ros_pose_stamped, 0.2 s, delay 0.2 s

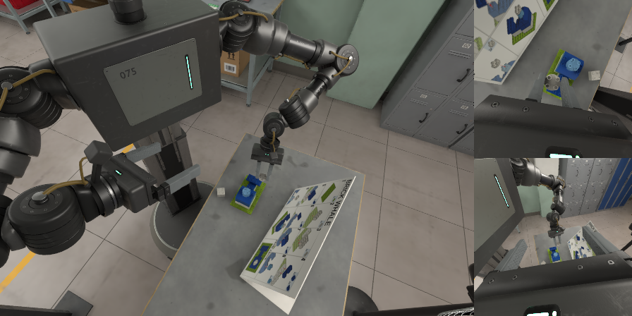R 338 -80 1328, -19 93 -31, 94 26 22, 110. L 320 226 939, 28 -34 -90, -77 -64 0, 30. Base. Camera 620 -146 1715, -45 36 -82, 60 80 3
right_pose: {position: {x: 0.3377, y: -0.0795, z: 1.3284}, orientation: {x: -0.437, y: -0.683, z: -0.422, w: 0.406}}
right_gripper: {position: 0.1100}
left_pose: {position: {x: 0.3199, y: 0.2257, z: 0.9388}, orientation: {x: 0.883, y: -0.413, z: 0.204, w: 0.095}}
left_gripper: {position: 0.0304}
base: {forward: 0.0000, left: 0.0000, turn_left: 0.000}

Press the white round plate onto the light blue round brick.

right_pose: {position: {x: 0.3377, y: -0.0799, z: 1.3284}, orientation: {x: -0.436, y: -0.682, z: -0.423, w: 0.406}}
left_pose: {position: {x: 0.3161, y: 0.1594, z: 0.9217}, orientation: {x: 0.831, y: -0.510, z: 0.189, w: 0.119}}
left_gripper: {position: 0.0002}
